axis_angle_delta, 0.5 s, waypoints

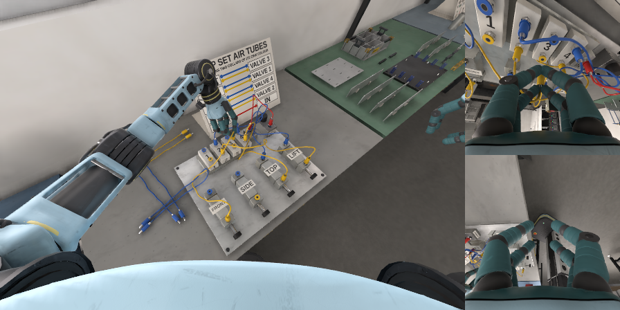R 444 -546 286, -8 12 -99, -83 -56 0, 25, tips 19 -20 131, 19 21 131, -19 20 131, -19 -21 131. L 551 23 147, -20 -37 -91, 88 -47 0, 0, tips 19 4 132, 19 -6 133, -19 -11 132, -19 4 132. Base. Head 2 57. Camera 124 -1 656, 54 2 -84, 3 -100 0

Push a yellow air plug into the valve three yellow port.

right position: 0.0 0.0 0.0; gripper: 2.5; index: 0.0 0.0 0.0; ring: 0.0 0.0 0.0
left position: 0.1 -0.3 -1.4; rotation: -0.37 0.93 -0.01 2.7; thumb: 0.0 -1.5 -0.7; index: 0.0 2.2 -1.3; middle: 0.0 2.2 -1.1; ring: 0.0 -2.0 -1.1
base: 0.0 0.0 0.0
